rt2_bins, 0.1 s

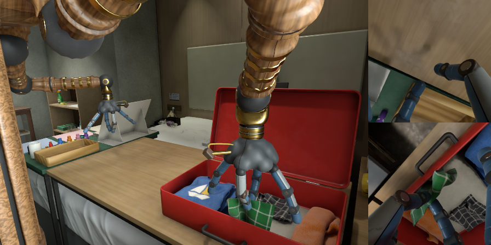R 346 -536 148, -1 0 -100, 100 3 -1, 0, tips 0 -10 179, 115 0 177, 0 9 178, -116 0 177. L 574 436 159, -1 0 -100, -23 -97 0, 31, tips 0 25 179, 146 0 158, 0 -25 179, -146 0 158. Base. Camera -184 -768 502, 75 63 -23, 64 -77 -4

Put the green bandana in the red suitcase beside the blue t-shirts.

0 128 128 126 128 128 128 255 128 128 128 128 128 128 128 128 128 128 128 128 128 128 128 128 128 128 215 128 128 128 128 128 128 128 128 128 128 128 128 128 128 128
